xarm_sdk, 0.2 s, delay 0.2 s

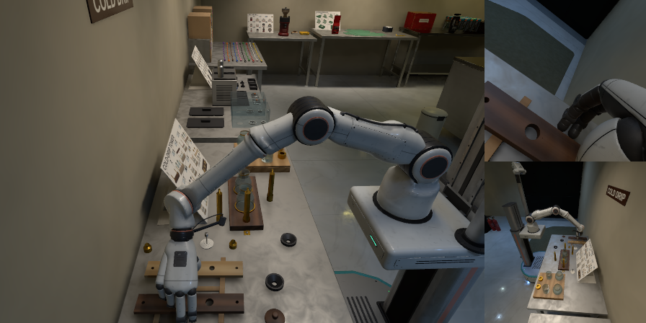R 713 162 29, 0 0 -100, 3 100 0, 69, tips 21 21 176, 33 111 178, 9 112 178, -14 57 94, -30 56 84. Base. Camera 618 702 840, -7 -85 -53, -100 6 3
arm.set_servo_cartesian([712.6, 162.1, 29.3, -179.9, 0.1, 178.2])
arm.set_gripper_position(432)
arm.move_thumb(21.3, 21.2, 176.5)
arm.move_index(33.4, 111.4, 178.1)
arm.move_middle(9.3, 112.0, 178.1)
arm.move_ring(-13.9, 57.0, 94.0)
arm.move_little(-30.2, 55.7, 84.1)
base.move(0.0, 0.0, 0.0)

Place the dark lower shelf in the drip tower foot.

arm.set_servo_cartesian([712.6, 162.1, 29.4, -179.9, 0.0, 178.2])
arm.set_gripper_position(335)
arm.move_thumb(21.4, 29.0, 176.5)
arm.move_index(33.4, 102.3, 178.2)
arm.move_middle(9.3, 102.8, 178.1)
arm.move_ring(-14.0, 57.1, 93.6)
arm.move_little(-30.2, 55.6, 83.9)
